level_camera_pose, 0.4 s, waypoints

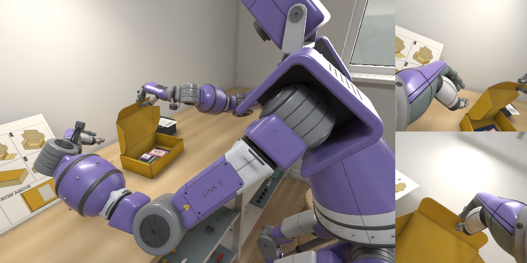R -239 267 792, -69 66 28, -61 -75 25, 0, tips 15 41 124, 21 54 126, 5 54 124, -13 52 123. L -353 318 605, 34 49 80, 87 17 -47, 26, tips 15 -27 124, 21 -67 126, 4 -67 125, -12 -68 122. Base. Camera 516, -2 45 89, 100 4 0
R440567448431566528439425525000t500500500i500500500m500500500r500500500 L412579401534549580587517453026t500500500i500500500m500500500r500500500 B500500500

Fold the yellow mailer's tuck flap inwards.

R442576447415539535464408515000t502519492i499485494m500496498r501495498 L412580401534549580587517453026t500501501
